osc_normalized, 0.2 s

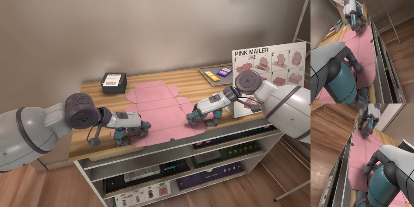R 673 -200 2, 0 12 -99, 0 99 12, 28, tips 25 25 133, 25 92 135, 9 54 93. L 598 84 2, 6 -10 -99, -49 86 -12, 29, tips 23 -24 133, 25 -92 135, 9 -54 93. Base. Head 0 41. Camera 226 0 514, 76 0 -65, 0 -100 0

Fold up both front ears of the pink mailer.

[-0.011, 0.039, 0.000, 0.000, 0.000, 0.000, 0.52, 0.000, 0.000, 0.000, 0.000, 0.000, 0.000, 0.000, 0.000, 0.000, 0.010, -0.039, 0.007, 0.000, 0.000, 0.000, 0.50, 0.000, 0.000, 0.000, 0.000, 0.000, 0.000, 0.000, 0.000, 0.000, 0.000, 0.000, 0.000, 0.000, 0.000]
